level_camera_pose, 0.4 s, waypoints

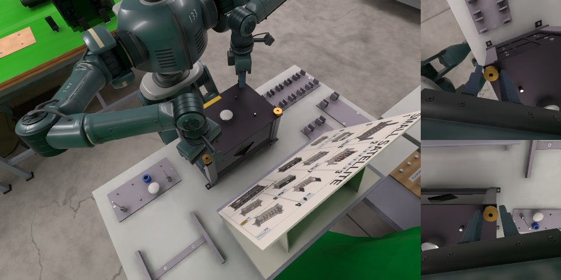R -75 570 298, 4 100 0, -68 3 -73, 32. L 46 569 597, 0 100 0, 2 0 -100, 32. Base. Camera 763, -9 84 53, 99 11 0
R481642324504600500432503427032 L512642399500600500502500400032 B500500500

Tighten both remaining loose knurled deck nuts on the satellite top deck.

R481642324504600500432503427000 L512643399500600500502500400000
